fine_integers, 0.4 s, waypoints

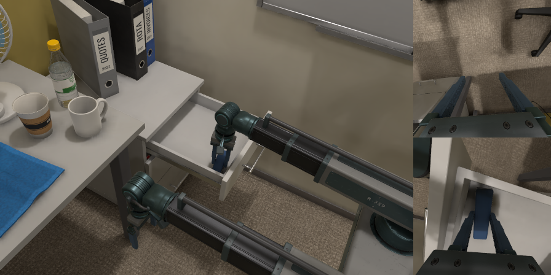R 633 -209 514, 1 0 -100, 97 23 1, 35. L 687 169 514, 0 -1 -100, 0 100 -1, 80. Camera 325 547 1476, 31 -62 -72, -86 -51 7
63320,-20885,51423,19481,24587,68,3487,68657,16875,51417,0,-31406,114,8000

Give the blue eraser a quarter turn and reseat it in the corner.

64623,-21150,51364,15657,27202,68,95,68657,16874,51410,1,-31406,107,8000
